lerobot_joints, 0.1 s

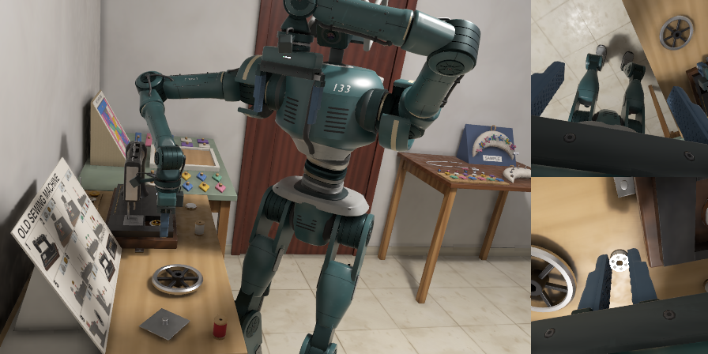R joints 69 69 -104 118 -115 64 -74, 336 -301 77, 1 0 -100, -76 -65 -1, 19. L joints 127 20 -97 88 -56 97 -111, 414 44 486, 0 0 -100, 0 -100 0, 110. Torso joints 447. Base. Camera 1227 407 641, -86 -41 -32, -46 88 13
{"right_j1.pos": 69.0, "right_j2.pos": 69.1, "right_j3.pos": -104.3, "right_j4.pos": 118.4, "right_j5.pos": -115.5, "right_j6.pos": 64.3, "right_j7.pos": -74.0, "right_grip.pos": 17, "left_j1.pos": 126.8, "left_j2.pos": 19.6, "left_j3.pos": -97.2, "left_j4.pos": 88.5, "left_j5.pos": -55.6, "left_j6.pos": 96.5, "left_j7.pos": -111.4, "left_grip.pos": 100, "t1.pos": 446.9, "forward.pos": 0.0, "left.pos": 0.0, "turn_left.pos": 0.0}

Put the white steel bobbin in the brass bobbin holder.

{"right_j1.pos": 69.1, "right_j2.pos": 77.8, "right_j3.pos": -104.4, "right_j4.pos": 124.6, "right_j5.pos": -115.8, "right_j6.pos": 64.5, "right_j7.pos": -77.0, "right_grip.pos": 8, "left_j1.pos": 126.8, "left_j2.pos": 19.6, "left_j3.pos": -97.2, "left_j4.pos": 88.5, "left_j5.pos": -55.6, "left_j6.pos": 96.5, "left_j7.pos": -111.4, "left_grip.pos": 100, "t1.pos": 446.8, "forward.pos": 0.1, "left.pos": 0.0, "turn_left.pos": 0.0}
